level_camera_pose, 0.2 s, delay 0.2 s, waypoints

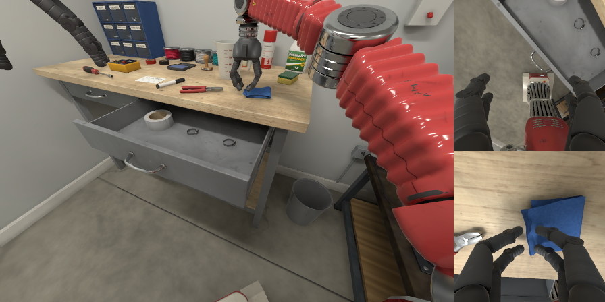R 70 199 602, 2 100 -1, 96 -2 -28, 19, tips 19 -17 146, 18 17 146, -18 15 146, -18 -17 146. L -306 58 306, 0 100 0, 93 0 36, 126, tips 18 74 147, 18 -74 147, -18 -74 147, -18 74 147. Camera 1130, 0 66 75, 100 0 0
R518550401502600499596498472019t500500500i500500500m500500500r500500500 L424515326500600500593500536126t500500500i500500500m500500500r500500500

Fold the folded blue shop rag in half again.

R518552400502600499596498472020t500499501i500501501m500503501r500499501 L424515327500600500593500536126
